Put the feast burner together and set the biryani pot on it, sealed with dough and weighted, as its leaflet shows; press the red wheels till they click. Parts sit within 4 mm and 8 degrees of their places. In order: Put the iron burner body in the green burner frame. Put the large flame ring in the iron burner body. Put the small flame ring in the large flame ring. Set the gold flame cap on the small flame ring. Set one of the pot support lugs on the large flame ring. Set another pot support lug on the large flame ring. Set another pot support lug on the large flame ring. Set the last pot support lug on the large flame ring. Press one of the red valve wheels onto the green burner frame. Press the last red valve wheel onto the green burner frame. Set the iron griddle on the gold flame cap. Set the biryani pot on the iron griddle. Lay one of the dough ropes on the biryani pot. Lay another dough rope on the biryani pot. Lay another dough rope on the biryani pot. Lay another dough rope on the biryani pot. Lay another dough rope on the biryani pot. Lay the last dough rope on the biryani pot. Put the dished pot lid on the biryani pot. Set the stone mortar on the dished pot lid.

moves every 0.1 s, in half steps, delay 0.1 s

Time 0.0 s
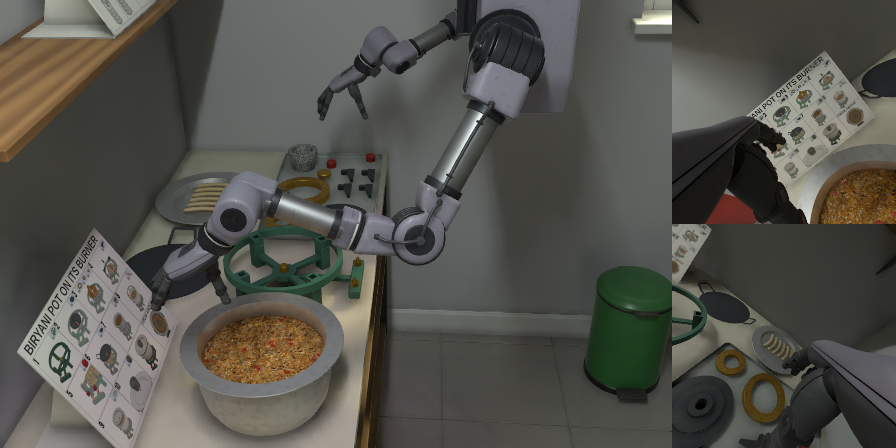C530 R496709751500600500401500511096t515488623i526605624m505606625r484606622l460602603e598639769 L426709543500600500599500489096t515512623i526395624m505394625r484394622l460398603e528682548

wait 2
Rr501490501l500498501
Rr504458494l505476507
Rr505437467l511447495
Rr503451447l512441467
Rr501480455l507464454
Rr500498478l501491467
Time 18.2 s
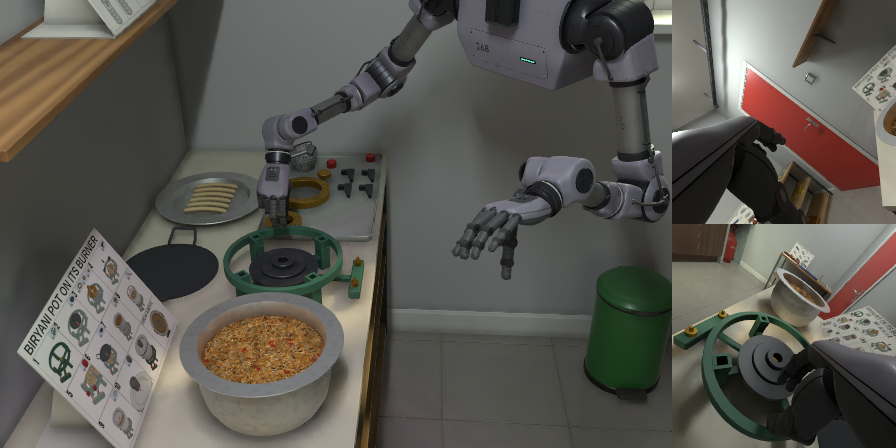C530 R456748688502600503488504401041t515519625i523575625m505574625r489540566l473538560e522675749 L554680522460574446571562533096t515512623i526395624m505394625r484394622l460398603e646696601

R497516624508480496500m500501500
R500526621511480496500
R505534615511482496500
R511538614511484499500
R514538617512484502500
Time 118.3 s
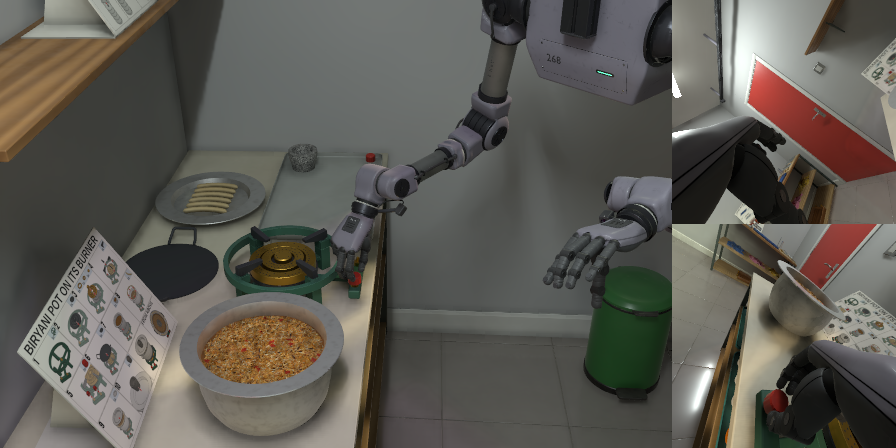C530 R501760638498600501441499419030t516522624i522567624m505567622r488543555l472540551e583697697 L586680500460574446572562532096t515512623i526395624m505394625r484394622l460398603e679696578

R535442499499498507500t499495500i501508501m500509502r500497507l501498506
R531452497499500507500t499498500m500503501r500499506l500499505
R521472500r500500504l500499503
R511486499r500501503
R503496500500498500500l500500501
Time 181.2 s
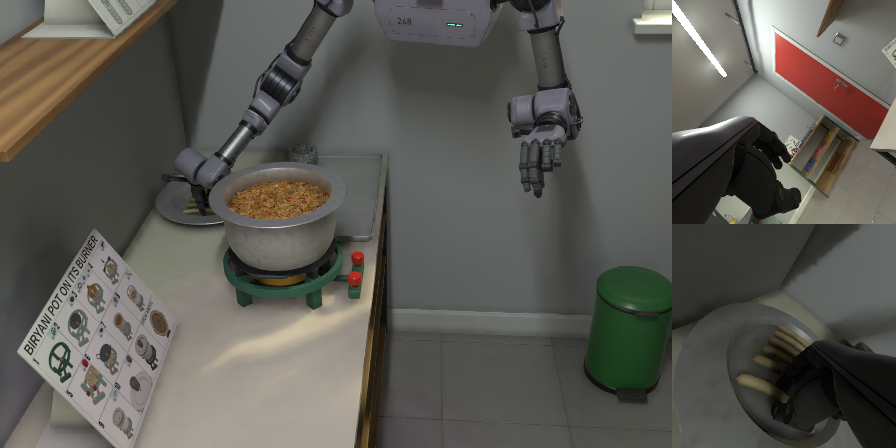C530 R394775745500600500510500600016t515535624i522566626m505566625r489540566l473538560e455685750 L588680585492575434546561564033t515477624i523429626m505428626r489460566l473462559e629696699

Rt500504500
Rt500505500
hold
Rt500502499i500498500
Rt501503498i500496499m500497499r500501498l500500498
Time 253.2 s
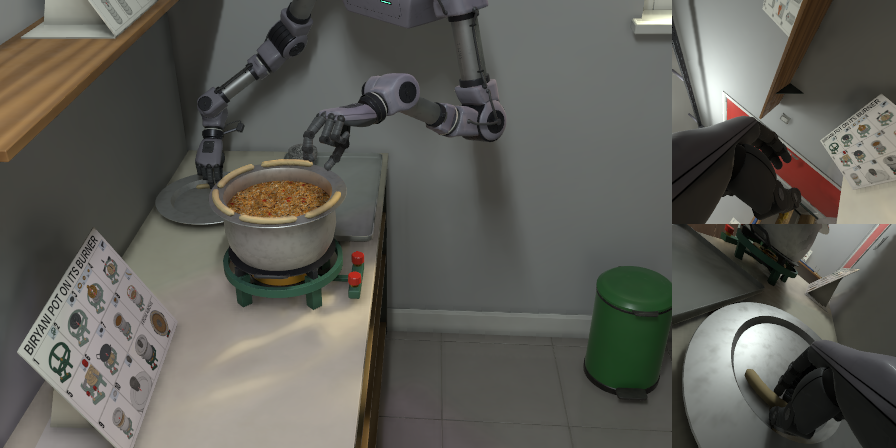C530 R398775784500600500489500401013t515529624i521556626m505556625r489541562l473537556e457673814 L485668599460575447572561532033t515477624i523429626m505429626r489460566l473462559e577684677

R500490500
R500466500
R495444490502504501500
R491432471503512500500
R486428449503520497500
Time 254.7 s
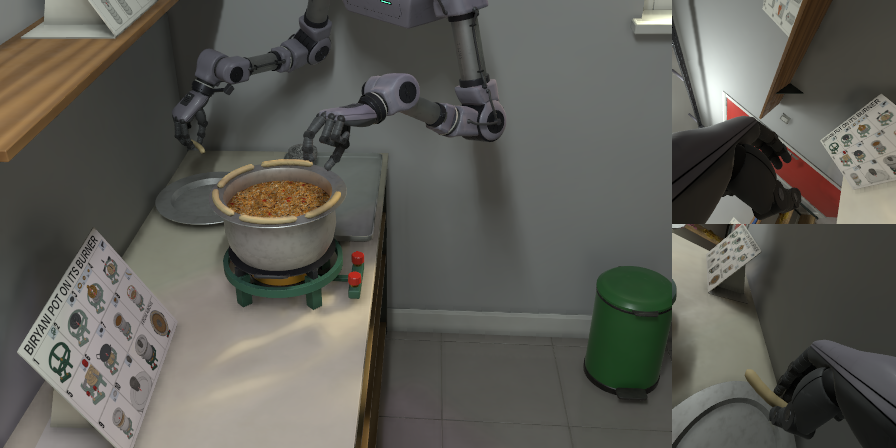C530 R392722747500600501421501439012t515529624i521556626m505556625r488541561l473538556e474678813 L485668599460575447572561532033t515477624i523429626m505429626r489460566l473462559e577684677

R500408450497554503500
R500422460499546502500
R502440470500536500500
R501460480500524500500
R500480487500512500500
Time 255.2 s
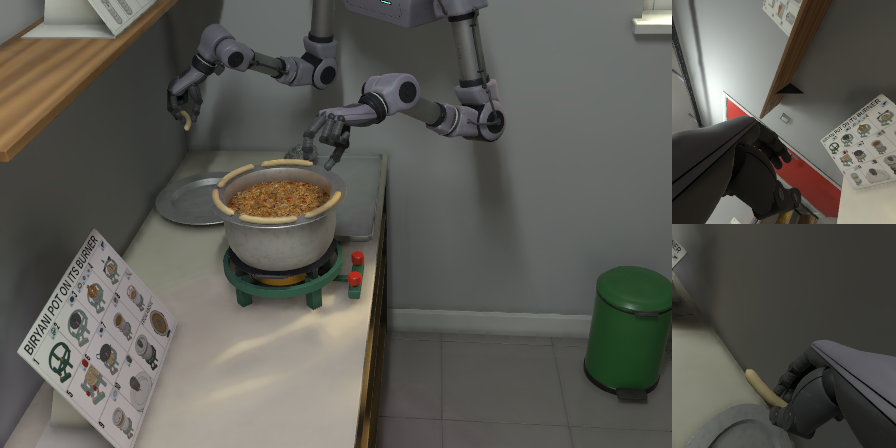C530 R392700736498600499402498478012t515529624i521556626m505556625r488541561l473538556e479687783 L485668599460575447572561532033t515477624i523429626m505429626r489460566l473462559e577684677

R501492496500504500500
R500498500
hold
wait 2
B499502501
B496509504
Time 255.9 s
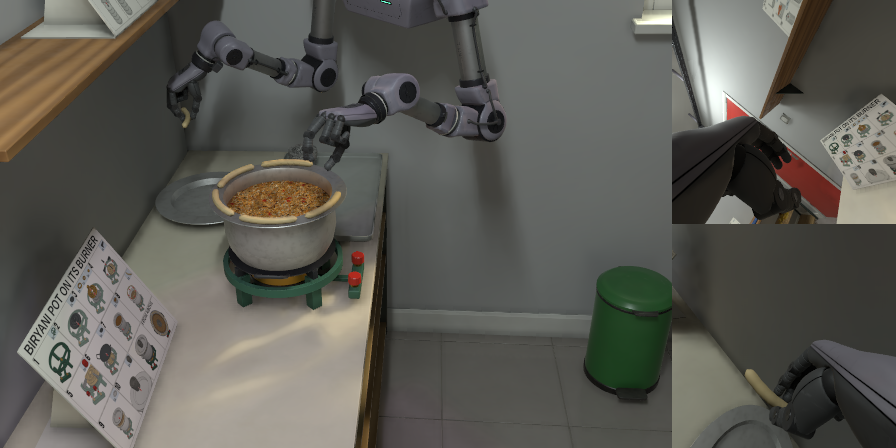C530 R392698735498600499402498481012t515529624i521556626m505556625r488541561l473538556e479687778 L485668599460575447572561532033t515477624i523429626m505429626r489460566l473462559e577684677

B492518508
B487527511
B483535515
B479543518
B477548521
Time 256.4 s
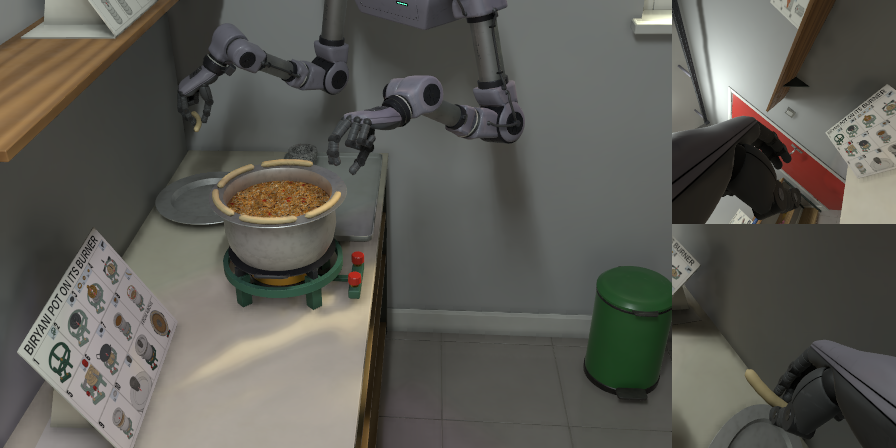C530 R403698726498600499402498478012t515529624i521556626m505556625r488541561l473538556e489687770 L500668593462575445571561535033t515477624i523429626m505429626r489460566l473462559e590684673

B474554523
B472558525
B470560526
B470560526
R500500500 B470560526
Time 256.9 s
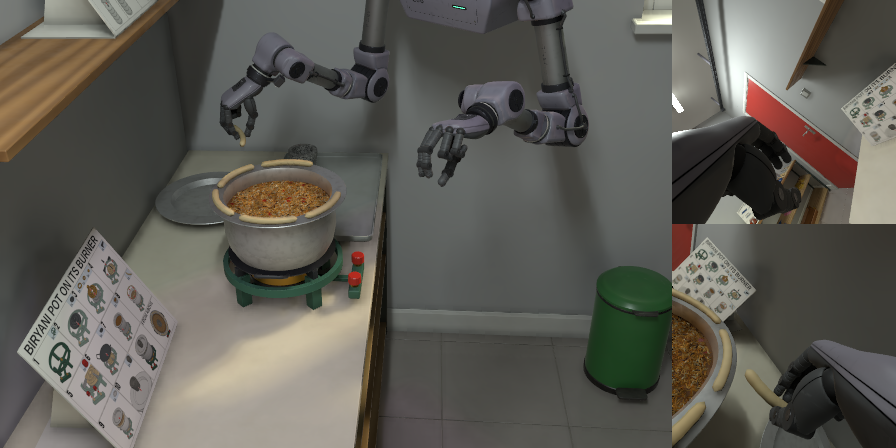C530 R435698701498600499405498469012t515529624i521556626m505556625r488541561l473538556e517687753 L544668577467575442567561541033t515477624i523429626m505429626r489460566l473462559e626684666

B471559526
B473555524
B475551522
B479544519
B482537516
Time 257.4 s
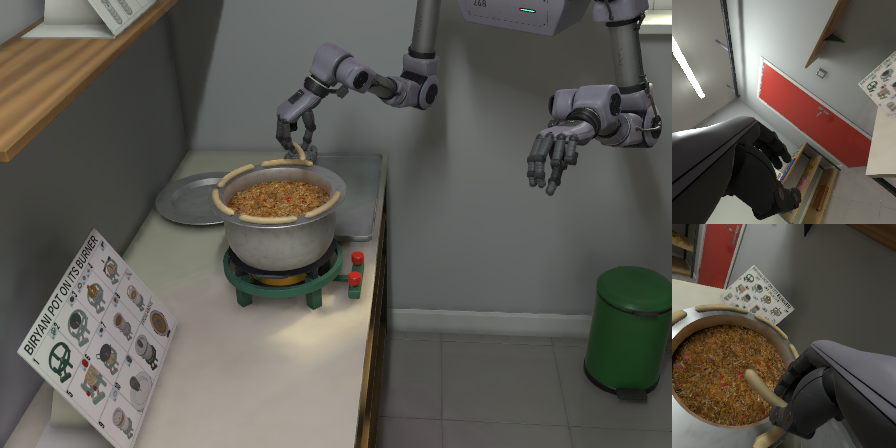C530 R474699676498600499408498460012t515529624i521556626m505556625r488541561l473538556e552687736 L595668564473575439563561547033t515477624i523429626m505429626r489460566l473462559e670684661

B486530513
Rt500504499m500499500l500500499 B490521509
B495512505
hold
hold
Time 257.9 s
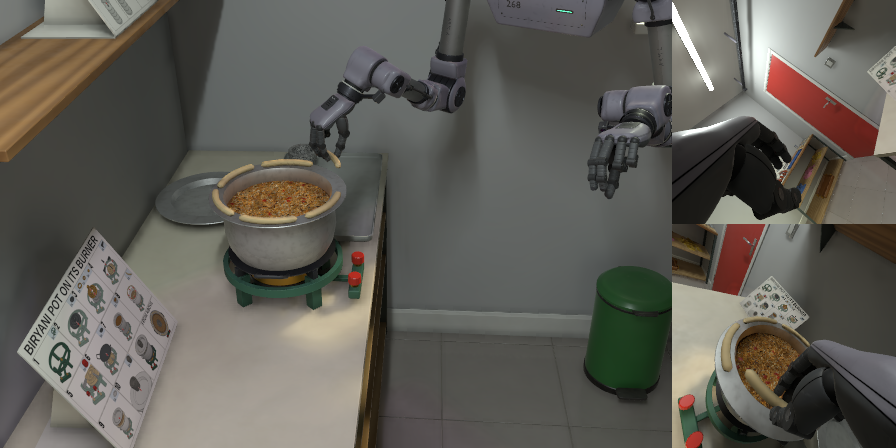C530 R488699669498600499410498457012t515529624i521556626m505556626r488541561l473538555e562687732 L613668561475575438561561550033t515477624i523429626m505429626r489460566l473462559e683684660

hold
hold
hold
hold
hold
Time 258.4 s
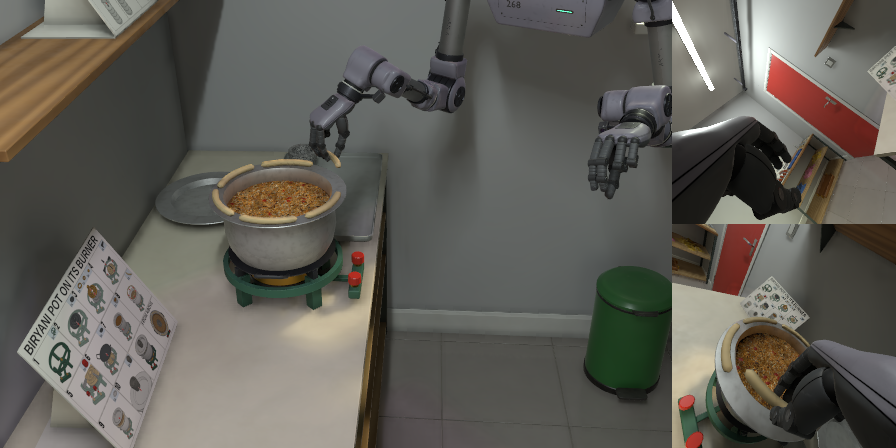C530 R488698669498600499410498457012t514529624i521556626m505556626r488541561l473538555e562687732 L613668561475575438561561550033t515477624i523429626m505429626r489460566l473462559e682684660

hold
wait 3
R503520497501502498500
R505542494501506498500
R506546492500506497500
R505542494500504497500
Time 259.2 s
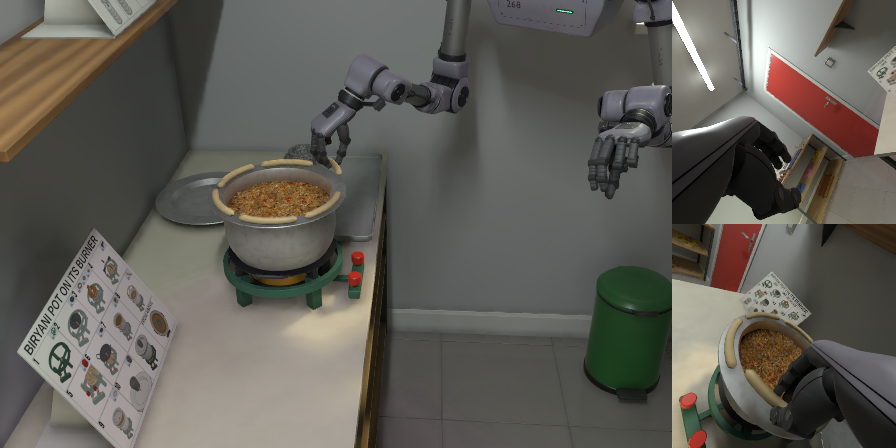C530 R489704668499600499409499459012t514529624i521556626m505556626r488541561l473538555e564687731 L613668561475575438561561550033t515477624i523429626m505429626r489460566l473462559e682684660

R503534497
R501526498t501503499i500498499
R500514500t500501500i500499500m500499500
R500506500t500499500i500501500m500501500
hold
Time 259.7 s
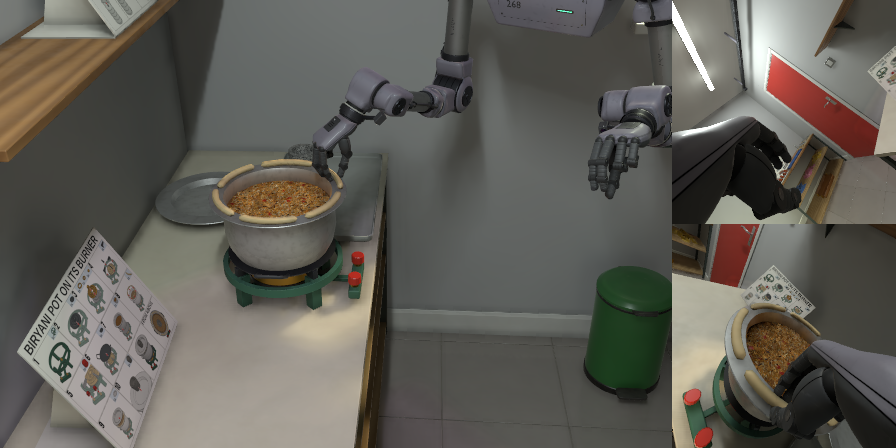C530 R489711667500600499408500460013t514529624i521556626m505556626r488541561l473538555e567687732 L613668561475575438561561550033t515477624i523429626m505429626r489460566l473462559e682684660

Rt500499500i500501500m500502500
Rt500499500i500502500
Rt500497500i500504500m500503500
Rt500495500i501508500m500507500r500500502l500500501
Ri501508500m500508500r500499503l500499503
Rt501499500r500499504l500499504
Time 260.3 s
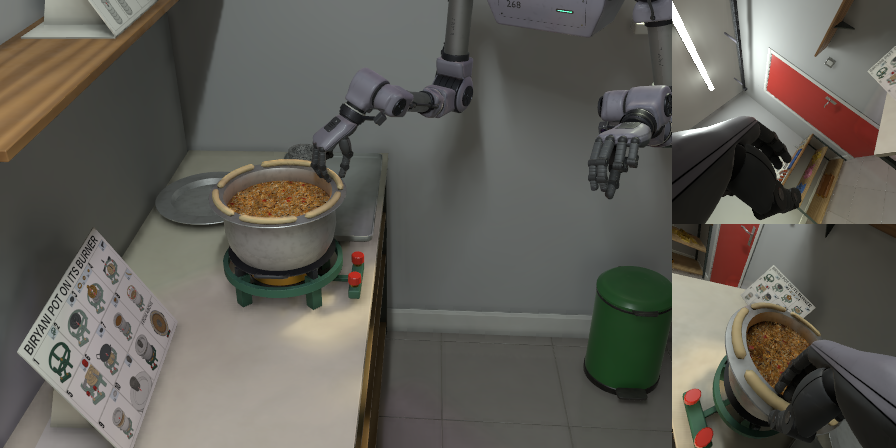C530 R489711667500600499408500460024t514524624i522563626m505563626r489541562l473538555e567687732 L613668561475575438561561550033t515477624i523429626m505429626r489460566l473462559e682684660

Rt501501500
R500498500t500503500r500500502l500500502 L500502503t500501500i500499500m500499500
R500488500t500503500 L506506515t500505500i500495500m500496500
R500476500 L511514527497502500500t500508500i501492500m500492500
R500466500 L516520540496502502500t500510500i501490500m500490500
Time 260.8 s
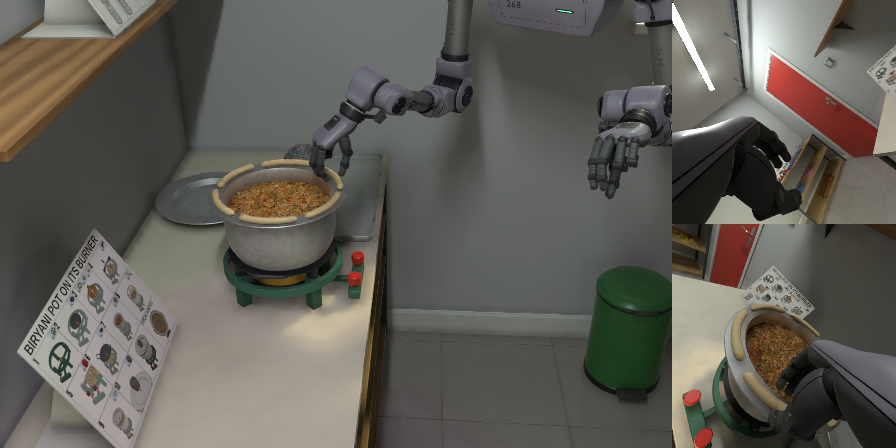C530 R489709667500600499408500460026t515526624i522567626m505567626r489540566l473537559e566687731 L614669564475574438561562549042t515482624i523424626m505424626r489460566l473462559e684684664

R503460500t500499500i500502500m500502500 L521524549496502502500t500509500i501492500m500491500
R521462497497496497500t500495500i501505500m500506500 L520526554496504502500
R542466491493488496500t500492500i501508500m500509500 L522526555496504502500
R559476489490484494500t500490500i501510500m500510500 L523524553496504502500
R564488489490482494500t500489500i501511500m500510500 L521524549496504502500
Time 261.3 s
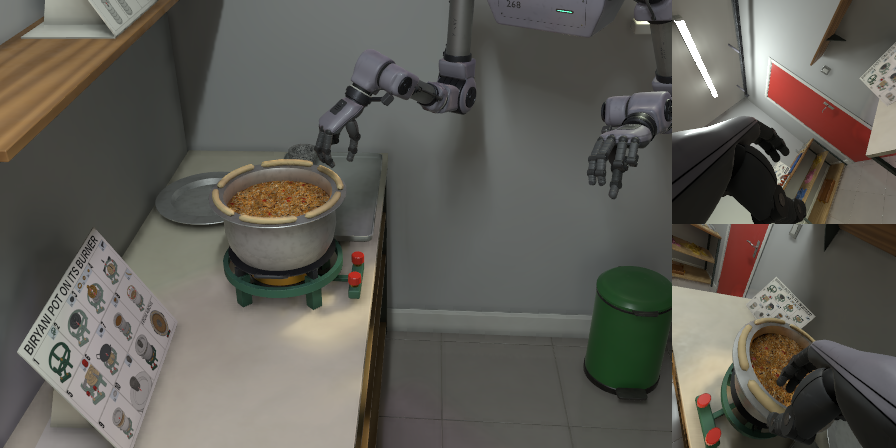C530 R496700665502600495411500455039t515521624i523574626m505574626r489540566l473537559e568687728 L619675577472571436562565545059t515490624i524416626m505416626r489460566l473462559e691681679

R557494488490484494500t500490500i501509500m500509500 L518520541
R542496491491488495500 L513514532497502500500
R525496495494492498500 L507508519
R514500499497496497500 L504506511
R507500498
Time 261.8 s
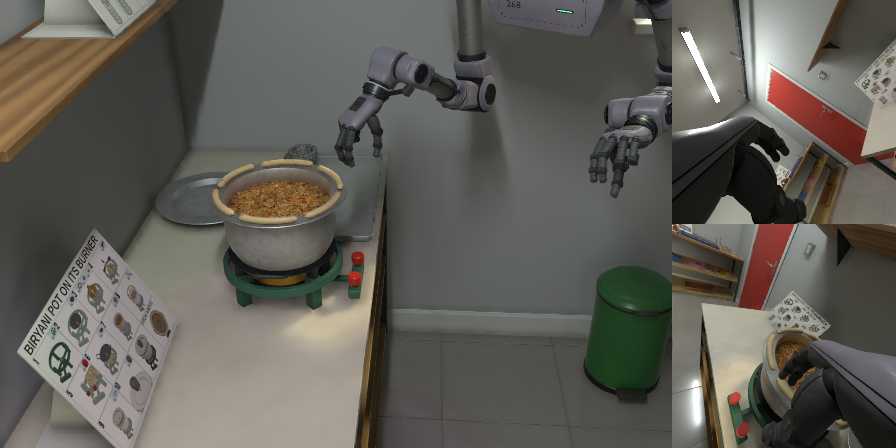C530 R508698663507599488416499445060t515509624i524584626m505584626r489540566l473537559e581686727 L623679586471569434562566542059t515490624i524416626m505415626r489460566l473462559e697676692

hold
hold
hold
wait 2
B501499498
B505497493
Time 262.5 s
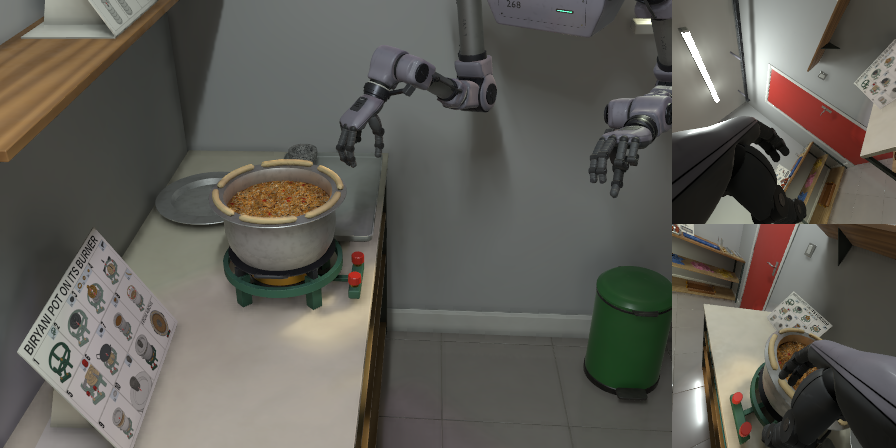C530 R508698663507599488417500445060t515509624i524584626m505585626r489540566l473537559e581686727 L623680586471570434562566542059t515490624i524416626m505415626r489460566l473462559e696675693

R497500500 L500500500 B511495485
B517492477
B523489469
B528486462
B533483455
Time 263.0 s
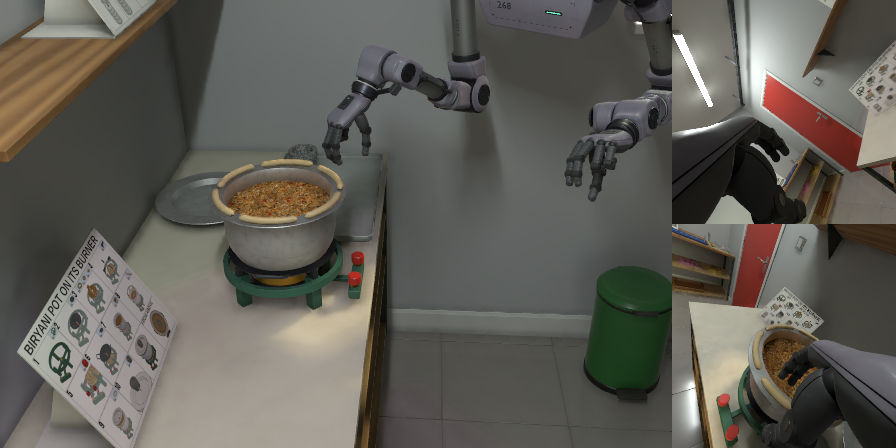C530 R498698667507599488413500451060t515509624i524584626m505585626r489540566l473537559e575686727 L608680583466570437565566538059t515490624i524416626m505415626r489460566l473462559e689675684

B538481448
B542478442
B545476437
B548474432
B551472429
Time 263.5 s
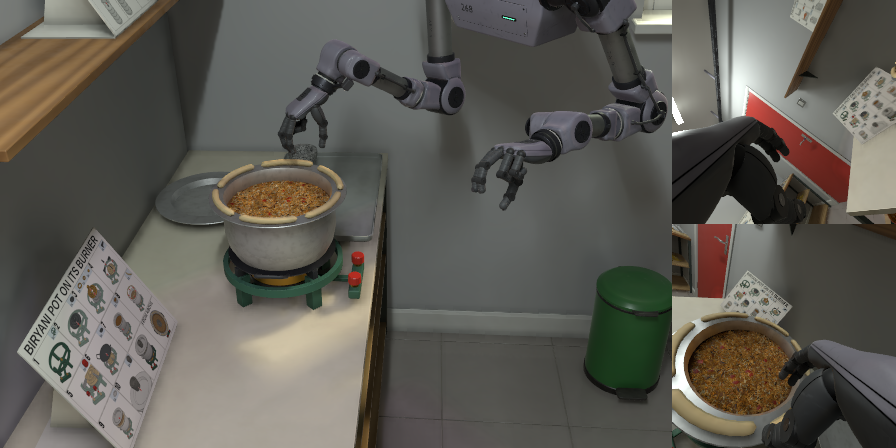C530 R471698684504599486405500469060t515509624i524584626m505585626r489540566l473537559e558686726 L560680579454570445571566524059t515490624i524416626m505415626r489460566l473462559e660675662

B555470423
B556469421
B556469421
B558468418
B558468418
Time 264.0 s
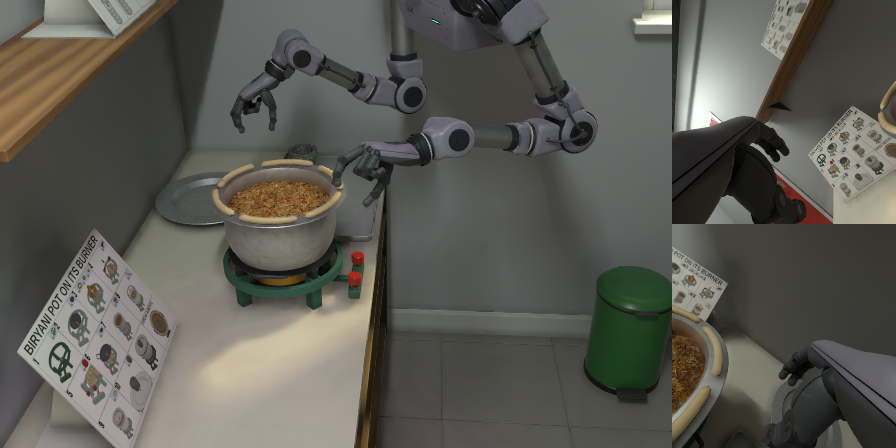C530 R438698716500599486400500498060t515509624i524584626m505585626r489540566l473537559e534686732 L494680590440570460575566502059t515490624i524416626m505415626r489460566l473462559e613675641

B557468419
B558467419
B558468419
B554471424
B552471425
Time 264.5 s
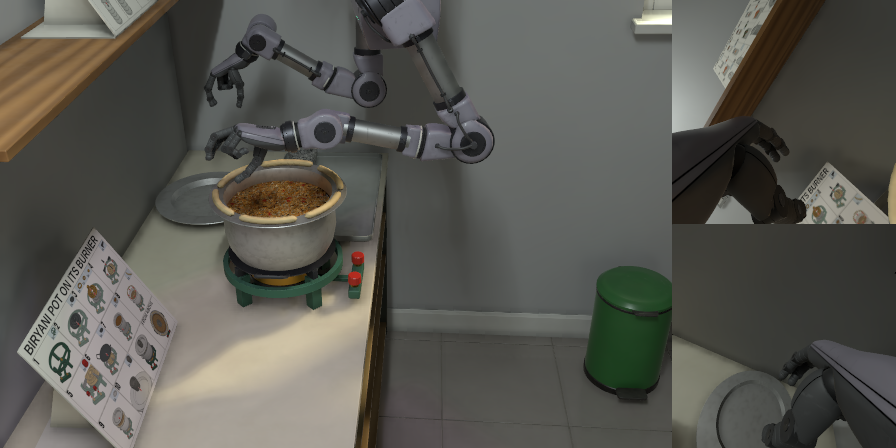C530 R414698760495599487404499529060t515509624i524584626m505585626r489540566l473537559e511686745 L429679622431569480572566479059t515490624i524416626m505415626r489460566l473462559e559675634

B550472430
B547475435
B543478440
B538480447
B534482453
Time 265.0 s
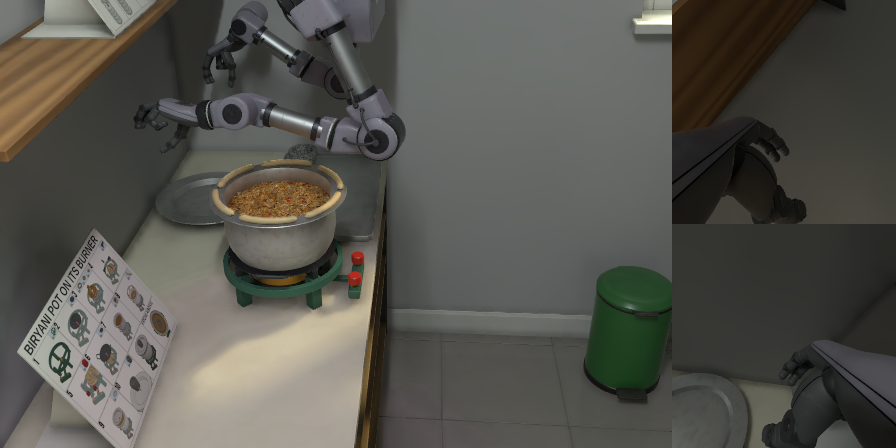C530 R407698800492599488415500552060t515509624i524584626m505585626r489540566l473537559e496686761 L385679664428570499565566461059t515490624i524416626m505415626r489460566l473462559e514675642

B529485459
B525488466
B519491474
B513494482
B507497490
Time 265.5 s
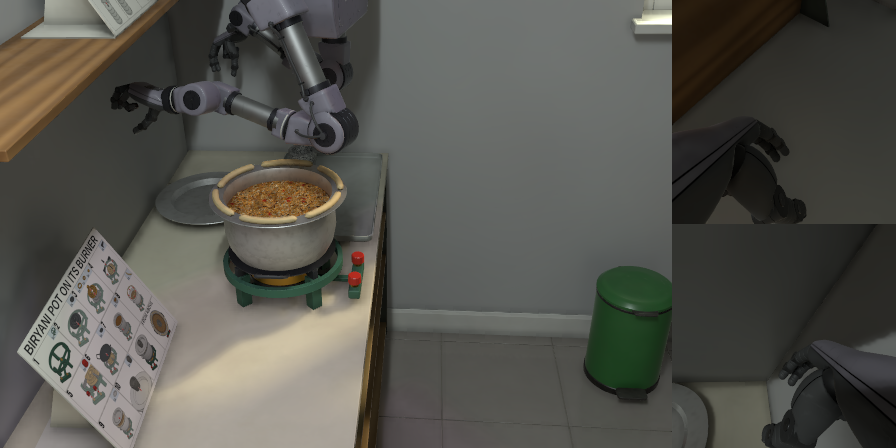C530 R407698825491599490424500565060t515509624i524584626m505585626r489540566l473537559e489686773 L365679693429570510558566452059t515490624i524416626m505415626r489460566l473462559e488675652

hold
hold
hold
hold
hold
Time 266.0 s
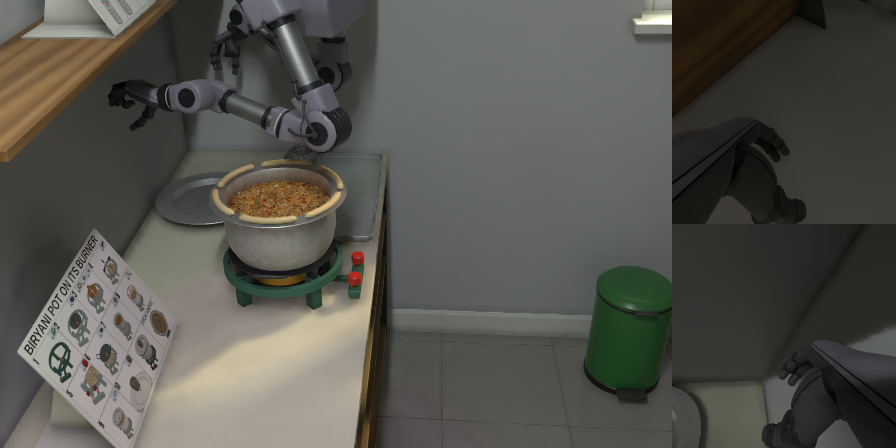C530 R408698826491599490425500566060t515509624i524584626m505585626r489540566l473537559e489686773 L364680695429570511557566451059t515490624i524416626m505415626r489460566l473462559e487675652

R499516492501486498500 L499520507497506495500
R496534483503472497500 L500544516492512491500
R497550476503458497500 L501566524486518486500
R496562471503448497500 L504582532483526480500
R496570465505442497500 L508590541480532478500
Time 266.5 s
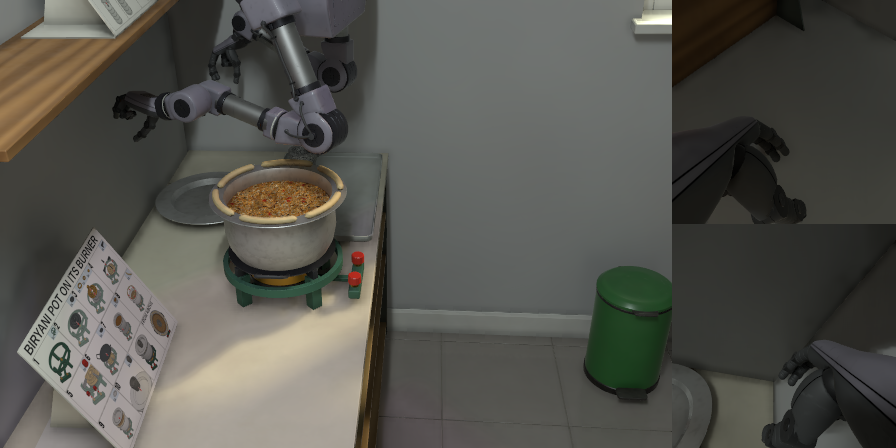C530 R407707822496599490411501545060t515509624i524584626m505585626r489540566l473537559e493687774 L364691699437576512557557440059t515490624i524416626m505415626r489460566l473462559e485677653

R495576462504436498500 L511594546478536476500
R498580462504434498500 L515596550477538475500
R499580465503436500500 L520596554475542476500
R498580462502436501500 L521596552477546478500
R500578463502434501500 L520596551478546476500
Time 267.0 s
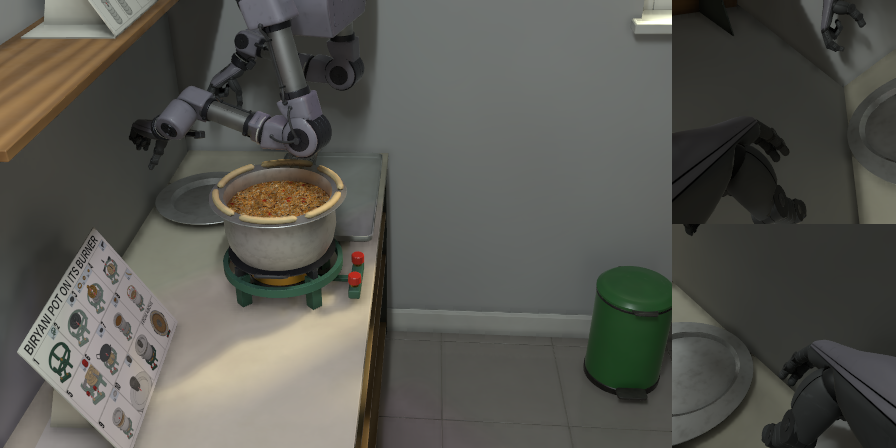C530 R406728812502600494401502487060t515509624i524584626m505585626r489540566l473537559e498687779 L369718712459590512539530413059t515490624i524416626m505415626r489460566l473462559e475682662

R501578464503436503500 L521594549478546476500
R503580466502436504500 L523596551478550476500
R503580466499434504500 L525598548481552476500
R504580467499434504500 L525598545484552476500
R505574470498438506500 L524592536487548478500
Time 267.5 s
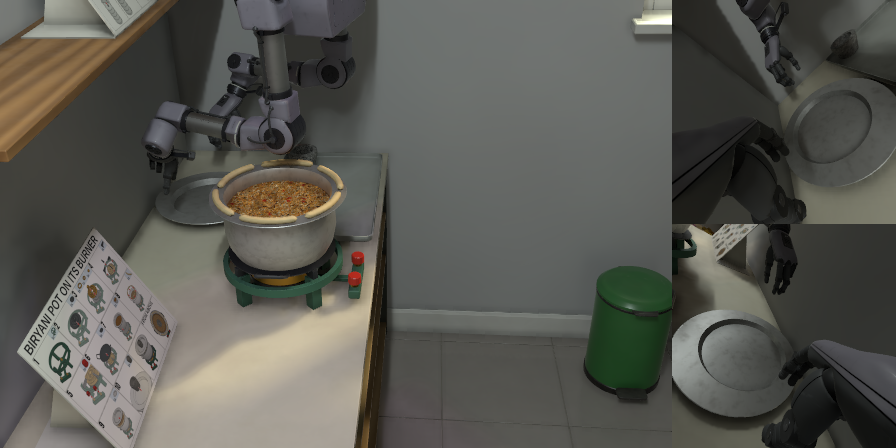C530 R407752802502600497431500428060t515509624i524584626m505585626r489540566l473537559e489687785 L378748727486599507494506400059t515490624i524416626m505415626r489460566l473462559e456687682

R506568471498444506500 L525586526490544481500
R505552478498456506500 L521570515496534483500
R504538483499466504500 L513552509499526489500
R503522490500480503500 L509532502501516493500
R501510496499492502500 L506516502501508496500
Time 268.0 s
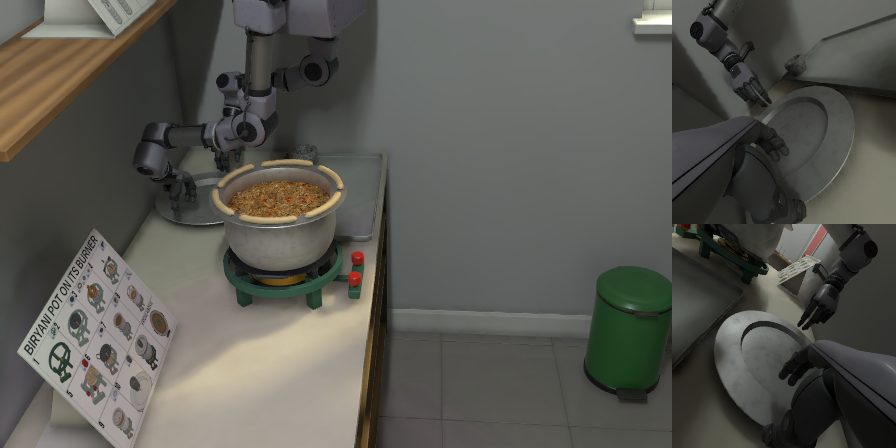C530 R408765796499600496462496408060t515509624i524584626m505585626r489540566l473537559e480686787 L383764731500600504466504406059t515490624i524416626m505415626r489460566l473462559e443686689

R501504498500496500500
hold
hold
hold
hold
R501520498 L501518498
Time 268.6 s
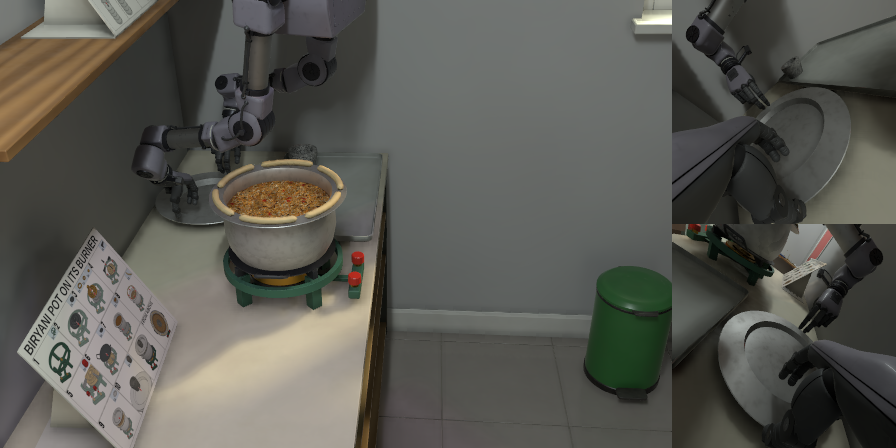C530 R408765796499600496464496407060t515509624i524584626m505585626r489540566l473537559e479686787 L383765731502600505464505407059t515490624i524416626m505415626r489460566l473462559e441686690

R501536498 L500536497497500500500
R501538498500502500500 L500540497
R500534500t500504500i500499500m500498500 L500534500t500497500i500501500m500502500
R500526500t500507500i500496500m500495500 L501526498500498500500t500494500i500504500m500505500
R500516500m500495500 L501516498m500505500
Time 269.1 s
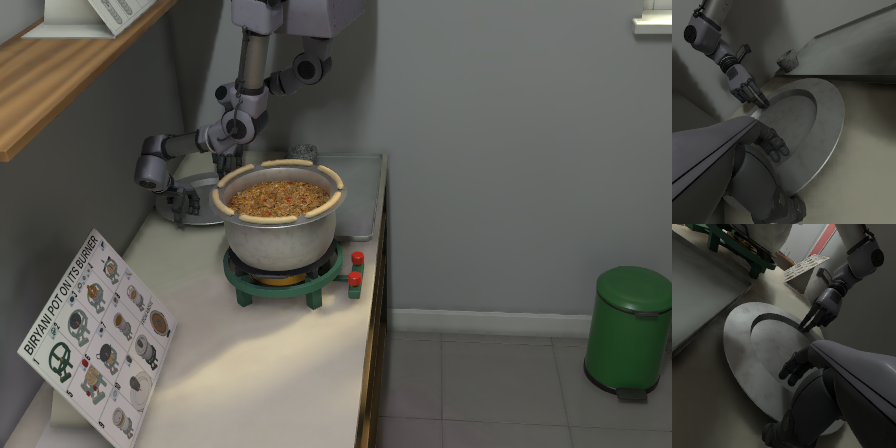C530 R409774796499600496463496407058t515511624i524584626m505584626r489540566l473537559e475685789 L383774731502600503464504407057t515489624i524417626m505416626r489460566l473462559e437685691

R500508500t500505500i500495500m500494500 L500508500t500495500i500504500m500506500
Rt500504500i500495500m500494500 Lt500496500i500500499m500502500
Ri500495500m500499500 Lt500496500m500500499
Rt500503500i500500499m500500499 Lt500496500i500499500
R502502501500500500500i500498500m500496499 Lt500496500
Rt501511498i499493499m500491498r500500498l500500498 Lt500496500
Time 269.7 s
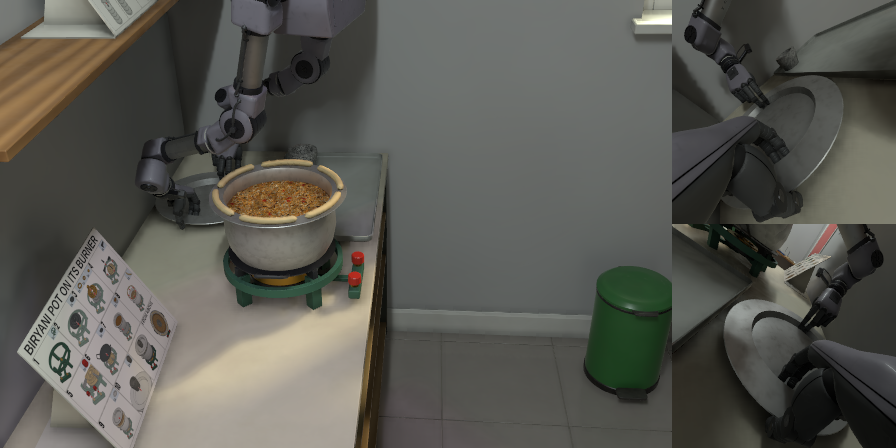C530 R408775795499600496463496407046t515518624i523578626m505580626r489540566l473537559e474685789 L383775731502600504465504407047t515481624i524418625m505420625r489460566l473462559e436685691

Rt502518496i499488498m500488497r500500497 Lt500496500
Rt502520496m500488497r500500497l500500497 Lt500497499i500503500m500502500
Rt502520495i499489498m500487497r500500497 Lt500490498i499507500m500507499r500500498l500500498
Rr500500497l500500498 Lt501482495i499511499m500511498r500500497
Rr500500497l500500498 Lt501481495i499511499m500511498r500500497l500500497
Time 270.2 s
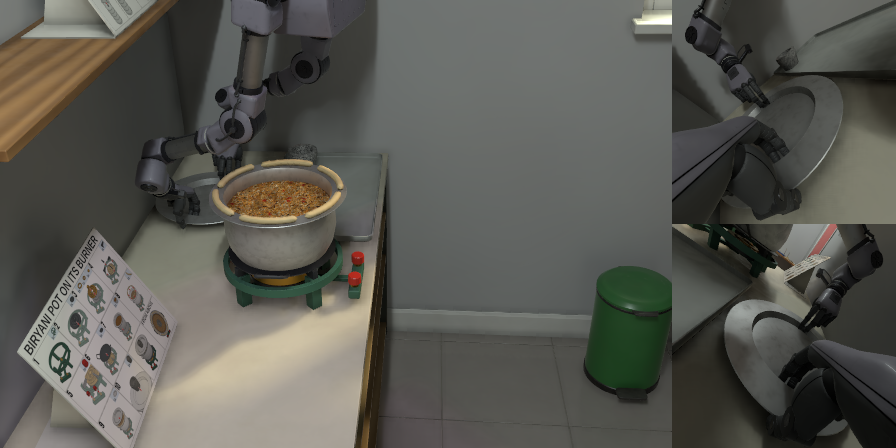C530 R408776795498600495464495407042t515520624i523576625m505577625r489540562l473537556e474685790 L383776731502600504465504407043t515477624i524419626m505420625r489459564l473462558e436685691

Rt502520496r500500497l500500498 L498500499t502480495i499512499m500511498r500500497
Lt502481495r500500497l500500498
Rr500501497l500501498 Ll500500498
Lr500499497l500500498
hold
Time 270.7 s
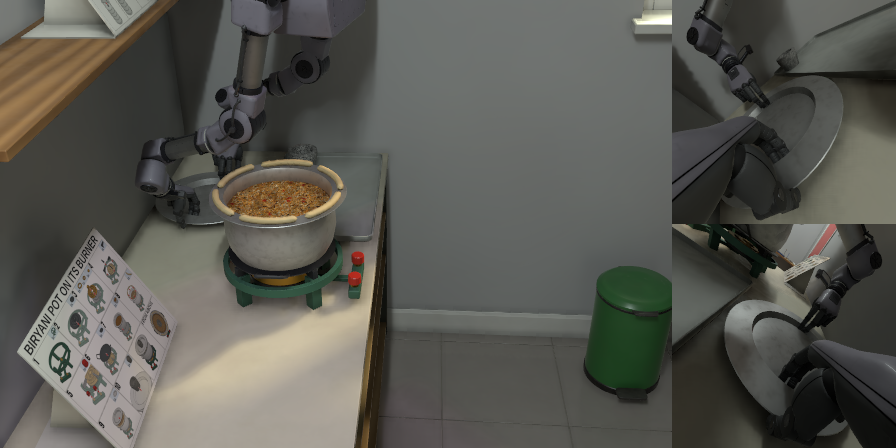C530 R409776795498600495464495407042t515520624i523576625m505577625r488541558l473538554e474685790 L383776731502600504465505407041t515477624i524420626m505421625r489459560l473462555e435685691

R499498502r500501499l500501499 L498498499r500499497l500499498
R499488502 L498490499
R499476502 L500478500
R502466501r500501500l500501499 L501466498i499512498m500512497r500499499l500499499
R507458498 L507458498
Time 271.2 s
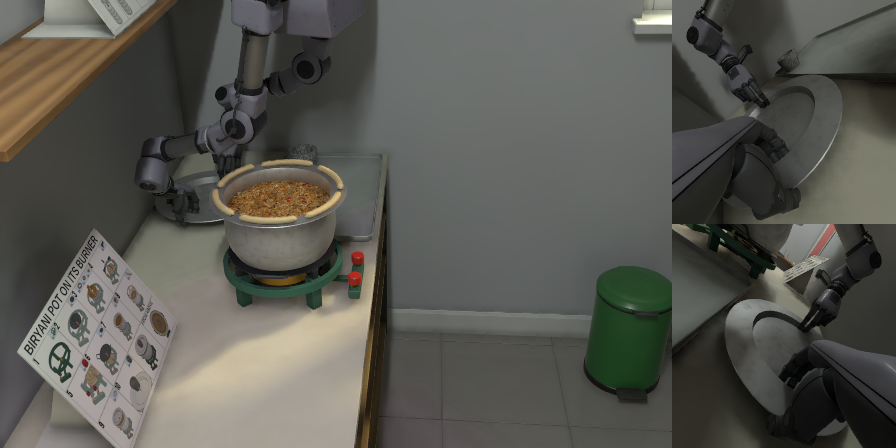C530 R408773795498600495464495407042t515520624i523576625m505577625r488542556l472539552e475685789 L383773731502600504465505407042t515477624i524419626m505420625r488458557l473461552e437685691

R521446491 L521446491
R536436486 L537436484
R549432479 L549432479
R553432477 L552432479
R551430477 L552430479
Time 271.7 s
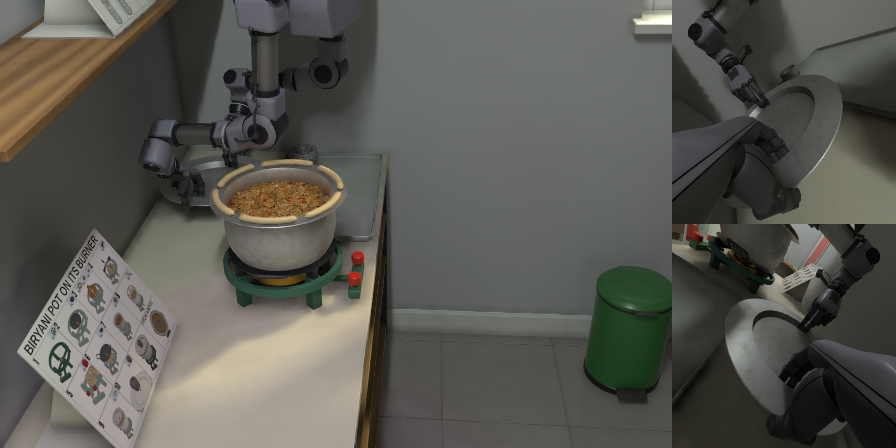C530 R416758792498600495464495407042t515520624i523576625m505577625r488543556l472540551e489687783 L391758728502600504465505407041t515477624i524420625m505421625r488457556l472461552e452687686

R552430476 L553430477
R553432477 L553432477
R553428477 L553428477
R549432479 L551434480
R544440479 L545440481
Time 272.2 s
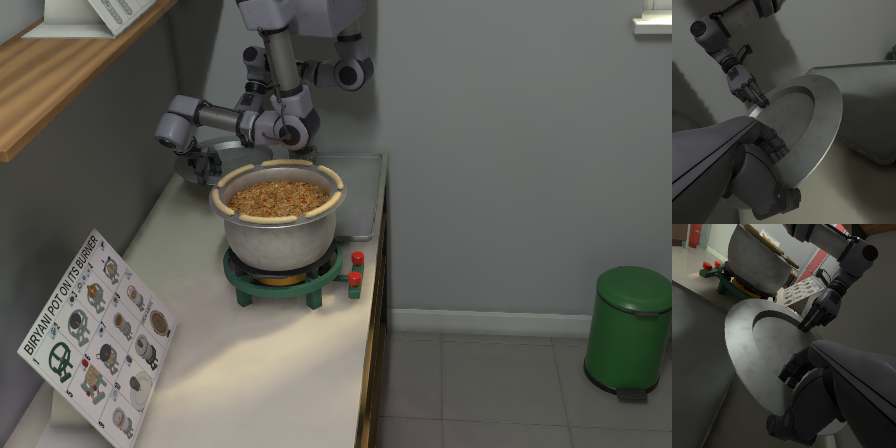C530 R432737786498600496464495407042t515520624i523576625m505577625r488543556l472540551e508685771 L407737721501600504465505407041t515477624i523420625m505421625r488457556l472461552e473685681

R534456484 L533456486
R522470490 L522470490
R510484495 L511482496
R504492498 L504492498
R500496500
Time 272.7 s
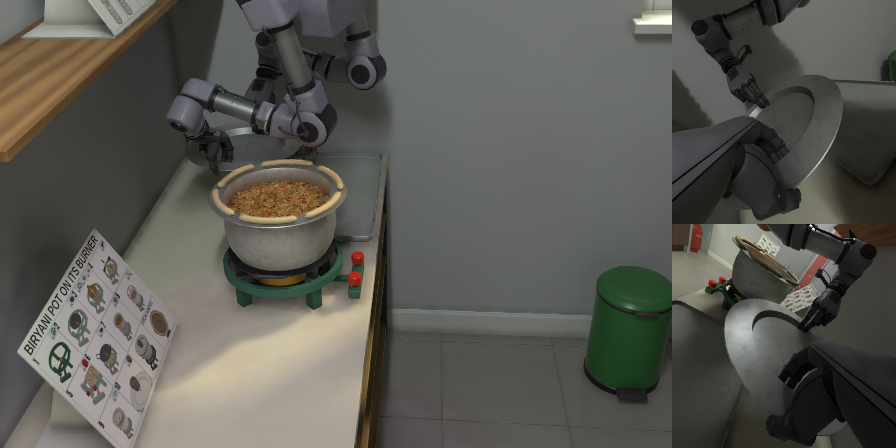C530 R439728782498600495464495407042t515519624i523576625m505577625r488543556l472540551e513683768 L414728718502600504465505407041t515477624i523420625m505422625r488457556l472461552e479683680

Rm500489498
hold
hold
R500496500 L500494500
R500484500e498486496 L500484500e503486505
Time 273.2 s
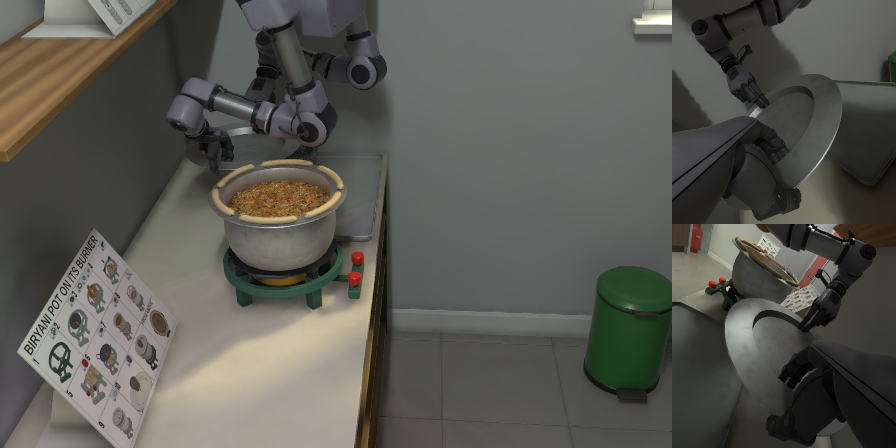C530 R439728782498600495464495407042t515519624i523576625m505577626r488543556l472540551e513683767 L414728718502600504465505407041t515477624i523420625m505422625r488457556l472461552e479683680

R500470500e497470497 L500470500e503468505
R499458502e495458496 L499458502e502458507
R499448502e495458493 L500448500e502458507
R500448500e495460493 L500448500e502458507
R500456500e497460495 L500456500e502460507
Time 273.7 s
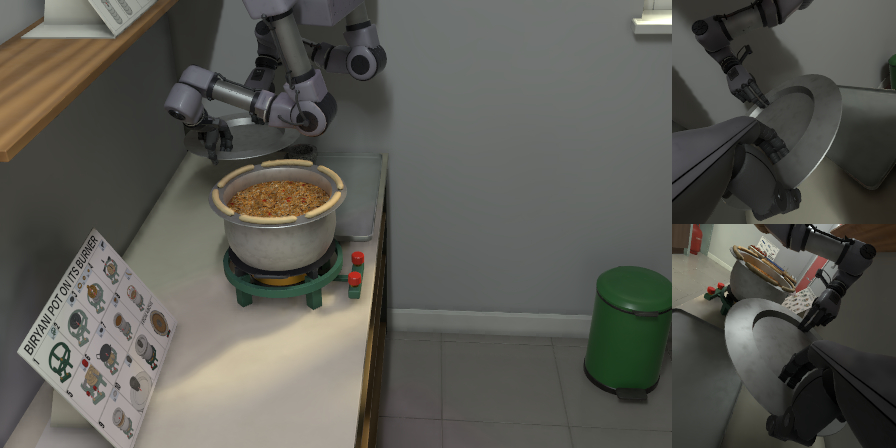C530 R439719782498600495464495407042t515519624i523576625m505577626r488543556l472540551e513675768 L414719718502600504465505407041t515477624i523420625m505422625r488457556l472461552e479675680

R500460500e497460495 L500460500e500460506
R500460500e497460495 L498462499e500460506
R498460499e497460495 L498460499e500460506
R500460500e495460496 L500458500e500458506
R499460502e495460496 L500458500e502460507
